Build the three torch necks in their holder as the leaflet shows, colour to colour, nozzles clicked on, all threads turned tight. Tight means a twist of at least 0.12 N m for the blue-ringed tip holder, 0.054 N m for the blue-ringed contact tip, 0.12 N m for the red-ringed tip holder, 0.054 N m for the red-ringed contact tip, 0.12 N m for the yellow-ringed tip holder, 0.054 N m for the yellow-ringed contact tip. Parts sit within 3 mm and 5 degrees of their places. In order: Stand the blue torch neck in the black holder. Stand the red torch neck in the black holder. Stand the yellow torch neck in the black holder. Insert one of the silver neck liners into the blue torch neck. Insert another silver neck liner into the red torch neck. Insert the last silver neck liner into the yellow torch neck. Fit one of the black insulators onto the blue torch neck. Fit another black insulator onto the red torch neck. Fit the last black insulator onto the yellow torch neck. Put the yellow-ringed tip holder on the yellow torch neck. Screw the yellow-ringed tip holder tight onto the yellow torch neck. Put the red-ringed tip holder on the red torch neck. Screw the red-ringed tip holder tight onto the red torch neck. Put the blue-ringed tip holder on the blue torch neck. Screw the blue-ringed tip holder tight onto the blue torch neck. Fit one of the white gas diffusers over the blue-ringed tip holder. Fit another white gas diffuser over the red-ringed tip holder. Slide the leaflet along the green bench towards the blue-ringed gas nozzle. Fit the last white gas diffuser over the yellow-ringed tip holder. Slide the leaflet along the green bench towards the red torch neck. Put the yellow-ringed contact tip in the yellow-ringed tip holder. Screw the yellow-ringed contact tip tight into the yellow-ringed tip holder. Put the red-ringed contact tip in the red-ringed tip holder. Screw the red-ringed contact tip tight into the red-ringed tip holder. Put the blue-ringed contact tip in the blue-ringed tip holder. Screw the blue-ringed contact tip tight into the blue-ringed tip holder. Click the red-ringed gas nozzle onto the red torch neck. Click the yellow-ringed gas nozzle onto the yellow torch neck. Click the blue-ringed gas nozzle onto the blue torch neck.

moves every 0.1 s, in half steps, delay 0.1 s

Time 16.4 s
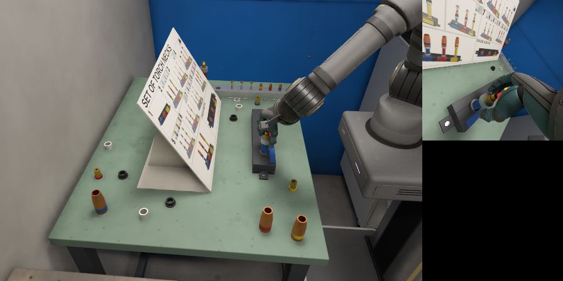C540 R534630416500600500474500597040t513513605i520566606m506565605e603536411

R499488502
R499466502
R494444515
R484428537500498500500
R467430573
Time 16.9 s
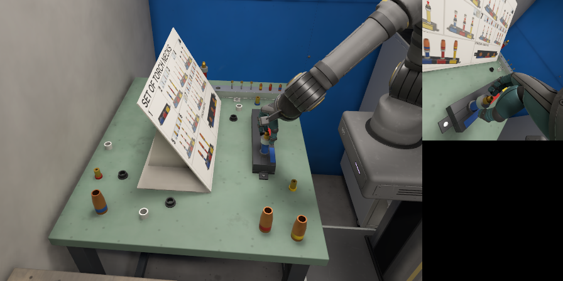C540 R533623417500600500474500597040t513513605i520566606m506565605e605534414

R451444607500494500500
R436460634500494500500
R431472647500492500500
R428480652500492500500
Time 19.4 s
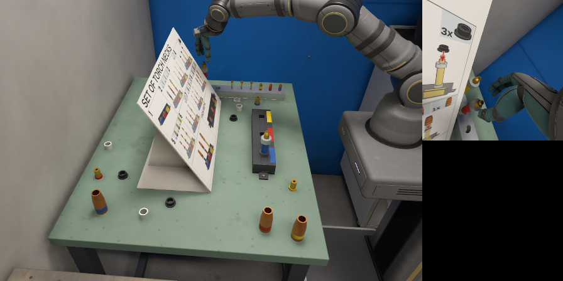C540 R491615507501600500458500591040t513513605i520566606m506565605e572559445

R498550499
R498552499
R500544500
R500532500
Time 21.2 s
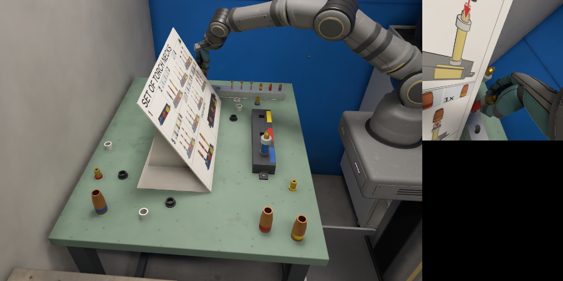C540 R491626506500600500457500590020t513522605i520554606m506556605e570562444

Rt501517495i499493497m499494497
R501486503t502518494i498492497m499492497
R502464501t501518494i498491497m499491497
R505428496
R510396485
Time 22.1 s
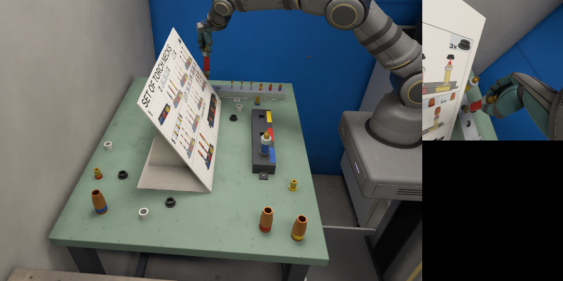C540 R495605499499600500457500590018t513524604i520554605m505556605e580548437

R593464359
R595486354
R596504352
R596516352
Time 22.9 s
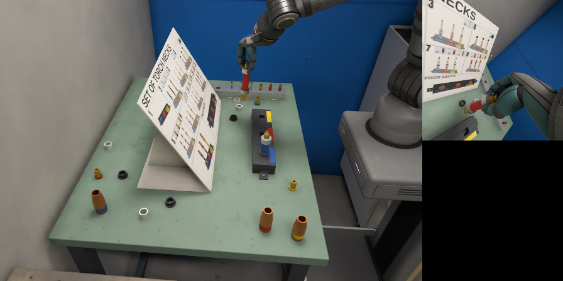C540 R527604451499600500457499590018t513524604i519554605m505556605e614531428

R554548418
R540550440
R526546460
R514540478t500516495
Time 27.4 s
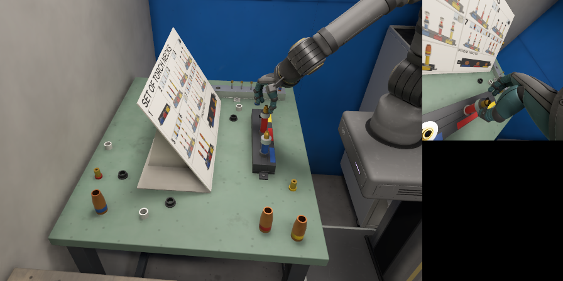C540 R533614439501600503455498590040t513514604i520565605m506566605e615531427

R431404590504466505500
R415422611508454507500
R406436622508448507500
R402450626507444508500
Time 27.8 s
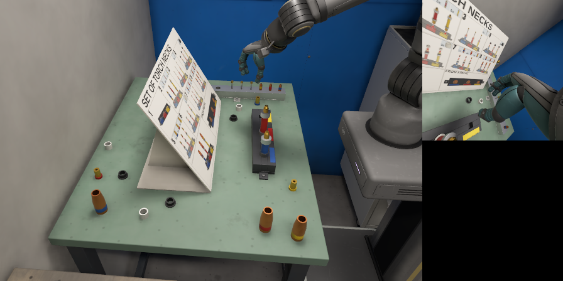C540 R521600454498600505437495577040t513513604i520565605m506566605e615531429

R400458630507442508500
R398468633508442511500
R397476635508440514500
R396488637506442515500
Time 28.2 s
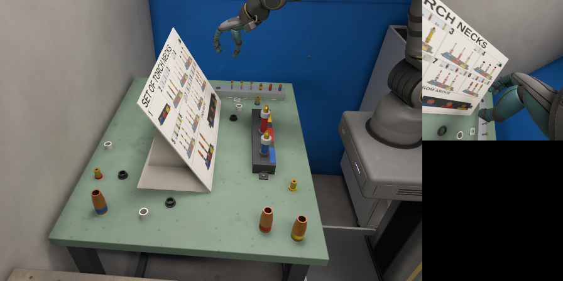C540 R502594478491599507413489548040t513513604i520565605m506566605e602534431

R399500636504442514500
R403516627501446514500
R412530616500450513500
R427546597500460513500
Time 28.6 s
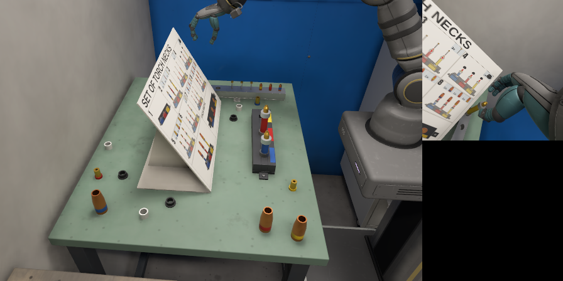C540 R486596498484599504404483520040t513513604i520565605m506566605e587546449

R442558578500468509500
R460564553499480506500
R475564534
R488552518500496504500
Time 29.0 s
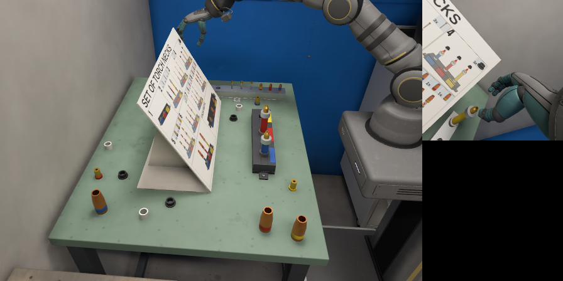C540 R479606507481598502402480509040t513513604i520565605m506566605e579561461

R494538506
R498522504
R500512500500500500500
hold
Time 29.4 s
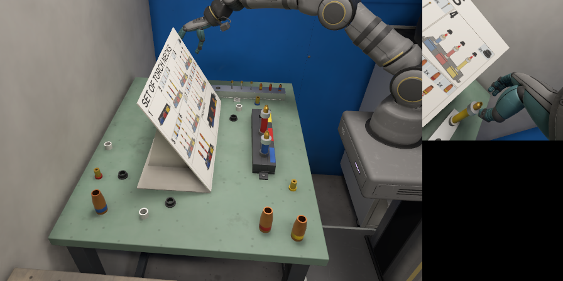C540 R479610508479598502403479509040t513513604i520565605m506566605e578563463

R498502499
hold
hold
hold
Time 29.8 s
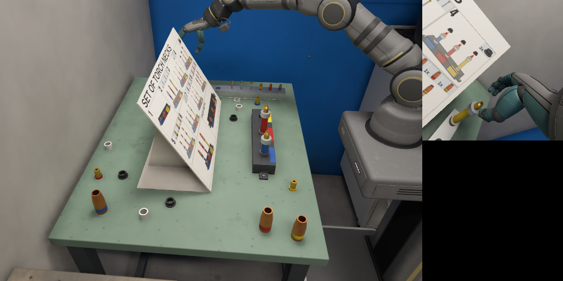C540 R479610508479598502403479509040t513513604i520565605m506566605e578564463

hold
R501518498
R499536497
R499548497
R498550499
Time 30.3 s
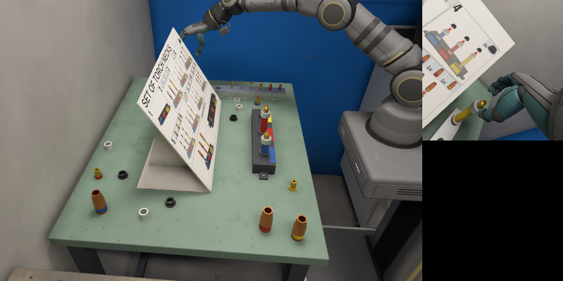C540 R479615508480598502403479509040t513513604i520565605m506566605e578564463

R500540500
R500532500
hold
R499510502
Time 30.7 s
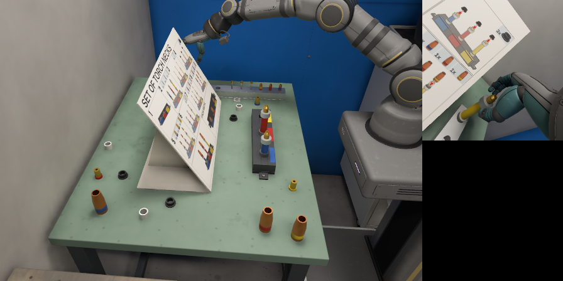C540 R479621508479598502403479509040t513513604i520565605m506566605e578566464

hold
hold
hold
Rt500504500i500497500m500497500
Rt500506500i500495500m500495500
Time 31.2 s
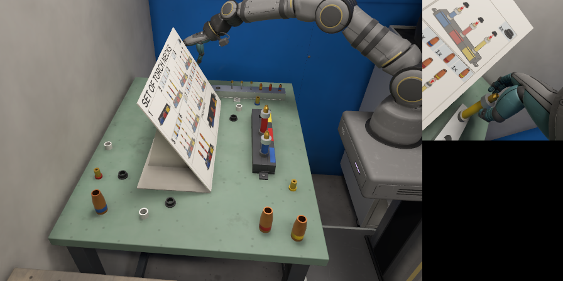C540 R478621508479598502403479509037t513515604i520564605m506565605e578566464

Rm500495500
Rt500504500i500496500m500495500
Rt500504500i500496500m500495500
Ri500496500m500495500
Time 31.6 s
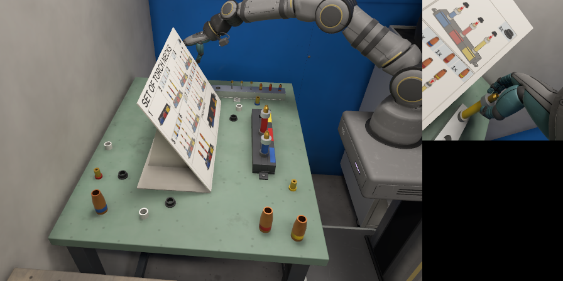C540 R478621508479598502403479509025t513520604i520558605m506558605e578566464

Rt500504500i500496500m500495500
Rt500499500i500496500m500495500
Ri500495500m500500499
Rt500507499i500498500m500498499
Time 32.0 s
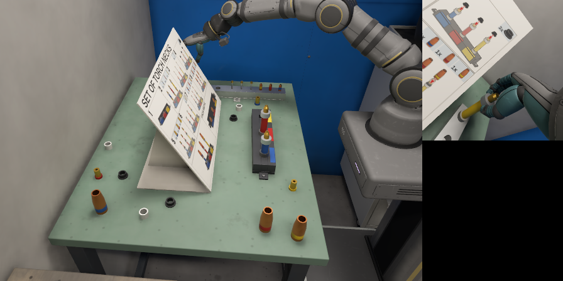C540 R478621508479598502403479509023t513519605i520555606m506555605e578566464

Rt501515496i500497499m500496498
Rt502520494i499495498m499492497
R500496500i499493498m499491497
R501478498t501517495i499491497m499490496
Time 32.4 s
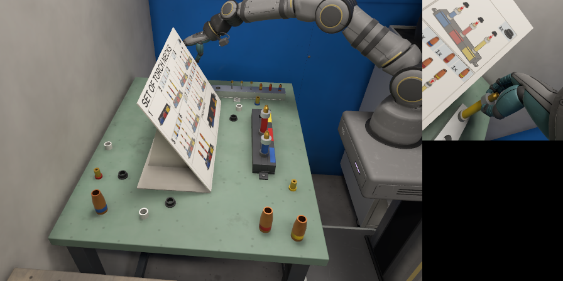C540 R479621508480598502402480509020t513523604i520556605m505555605e578566464

R501452498
R504414497
R508386493m500491497
R521364482
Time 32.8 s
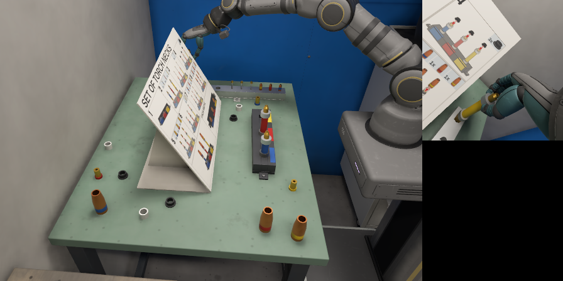C540 R479610507479598502403479509019t513523604i520555605m505555605e578563463

R541360466
R569376444
R595400426
R612438411
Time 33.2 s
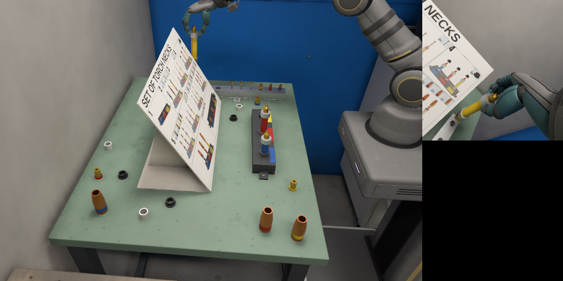C540 R488590500479598502403479509019t513523604i520555605m505555605e588548455

R624470401
R627502396
R629522397
R624540401
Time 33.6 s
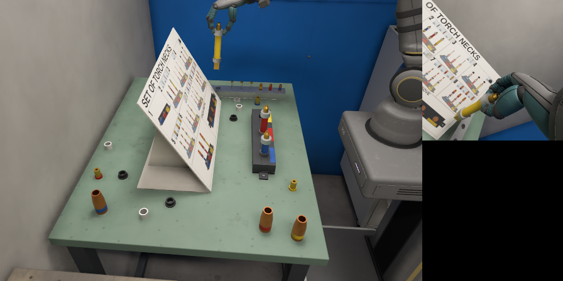C540 R511588481478598503403478509019t513523604i520555605m505555605e608533441

R618554405
R609564413
R597568423
R580568437
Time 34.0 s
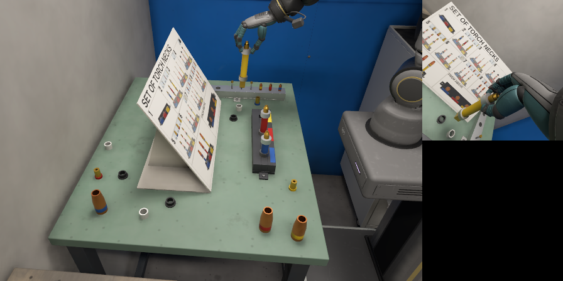C540 R528598467479598503403478509019t513523604i520555605m505555605e624530428

R565566447
R548562462
R535556473
R521546486
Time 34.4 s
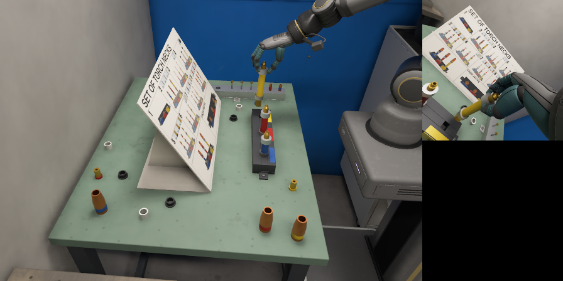C540 R536608461479598502403479509019t513523604i520555605m505555605e631531424

R510534494
R504522497
hold
hold
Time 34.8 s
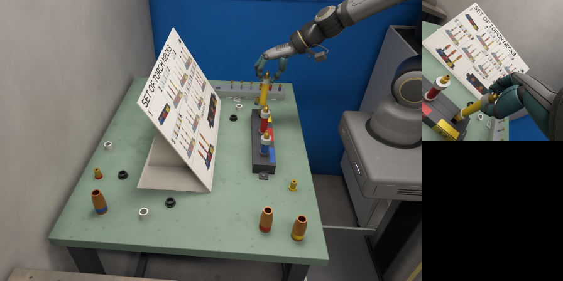C540 R537612460479598502403479509019t513523604i520555605m505555605e630530425

hold
hold
hold
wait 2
R497502501502500496500
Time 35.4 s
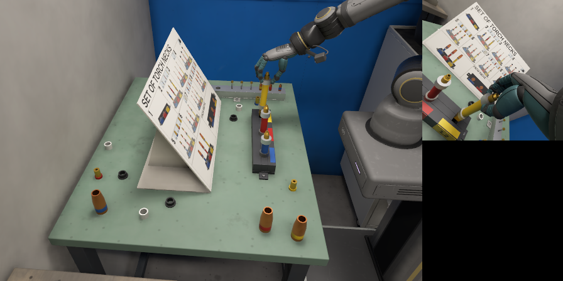C540 R537612460480598502403479509019t513523604i520555605m505555605e630530425

R496506500503500495500
R496510500503500495500
R496510500
R497510501501500498500
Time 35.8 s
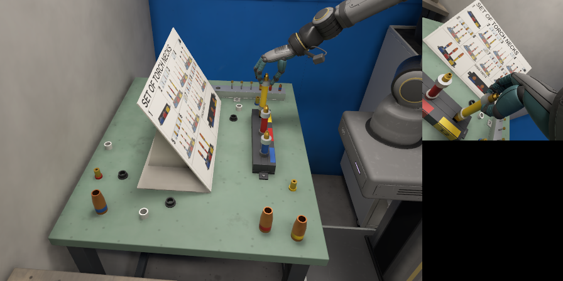C540 R537613460482598504402482508019t513523604i520555605m505555605e629530426

R499510502
R499516502
R500526500
R498536499
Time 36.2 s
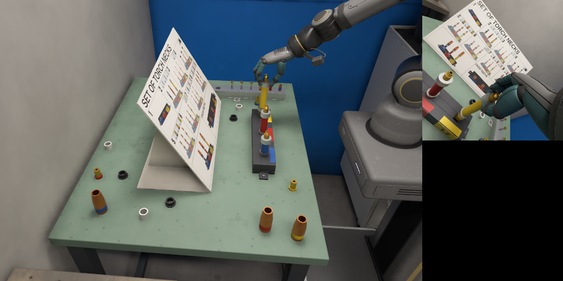C540 R537614460482598504402482508019t513523604i521555605m505555605e628530426

R498540499
R496530503
Ri498491497m500494497
R499504502
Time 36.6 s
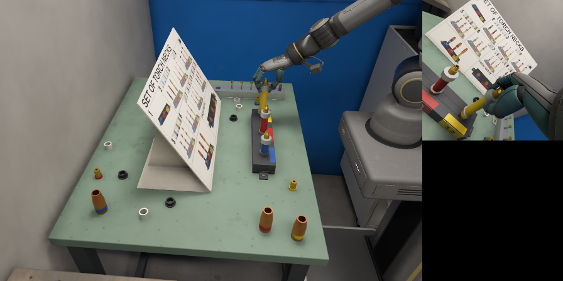C540 R537620460483598504402482508012t512528603i520554604m505551604e625530429

hold
Rt504512497
hold
R500498500500500500500
hold
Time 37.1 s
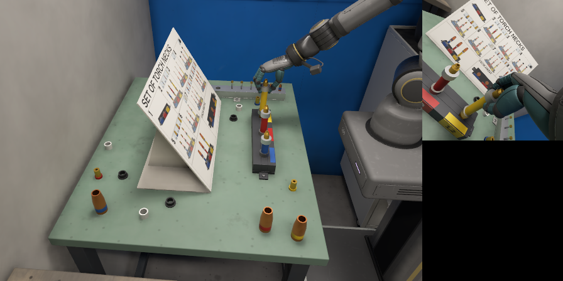C540 R537620460483598504402482508012t512527603i520554604m505551604e624530429

hold
R497498501
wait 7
R497498501
hold
Rt505513496i498490498
hold
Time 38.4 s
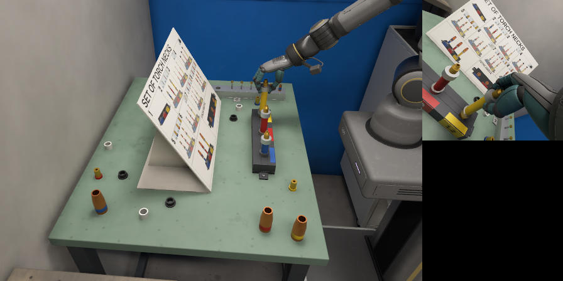C540 R537620460483598504402483508012t512527604i520553605m505551604e624530429

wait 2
R497486501
R497476501
R497468501
R499470502
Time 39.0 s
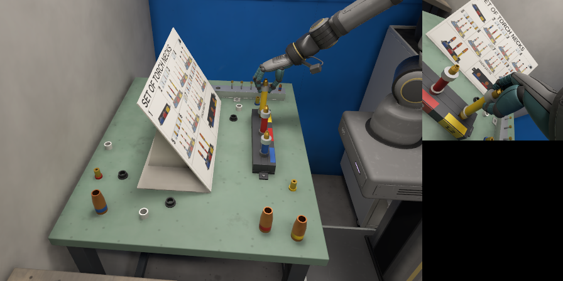C540 R537618460483598504402483508012t513527604i520554605m505551604e626530428

R499476502
Rt502514495i498489496m500495498
hold
hold
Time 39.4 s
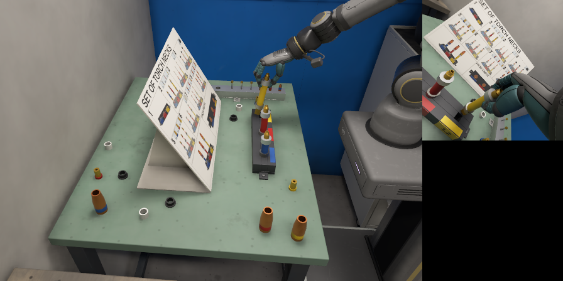C540 R537615460483598504402482508010t515528604i519553605m505548603e627530427

hold
Rt500514495m500497499
hold
hold
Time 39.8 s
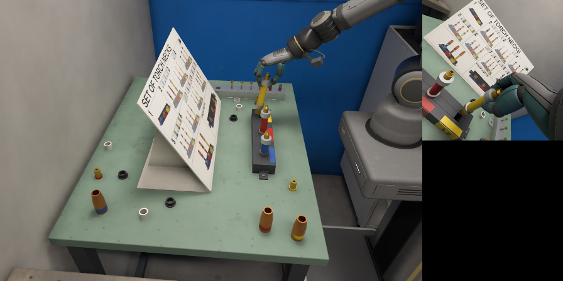C540 R537615460483598504402482508010t515528604i519553605m505548603e627530427

R499498502
R499498502498498499500
R499498502497492496500
R500500504496486491500
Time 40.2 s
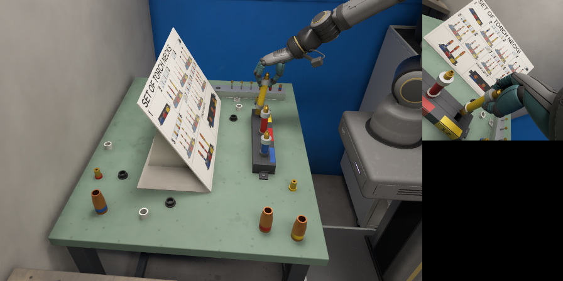C540 R537615460483598503402483508010t514528604i519553605m505548603e627530427

R499500506496478486500
R500500509497476485500
R501500507496478486500t500514495i499489496m500497499
R502500505497484489500
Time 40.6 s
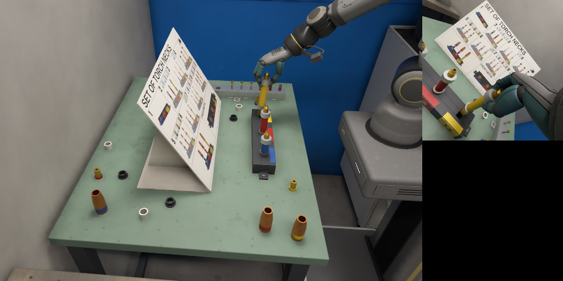C540 R537615461491600499401491495010t514528604i519553605m506549603e623530429

hold
hold
R497498501500498500500
R497498501500498500500
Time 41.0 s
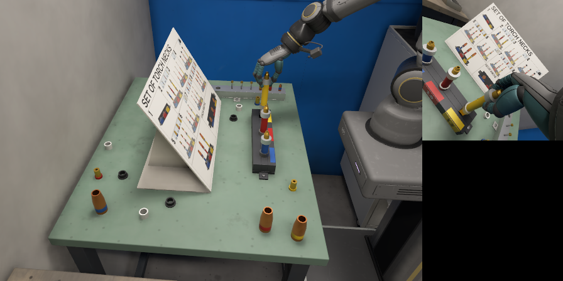C540 R537615461493600498401493491010t513528603i520553605m506549604e622530430

hold
hold
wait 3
R500498500502506501500
R500500500504510502500
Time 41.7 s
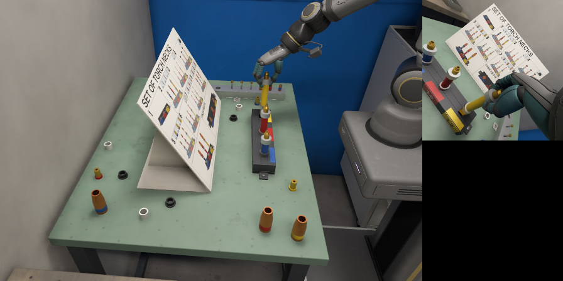C540 R537615461493600498401493491010t513528603i520553605m506549604e622530430

R501498498504512500500
R501498498504510500500
R501498498503508499500
hold
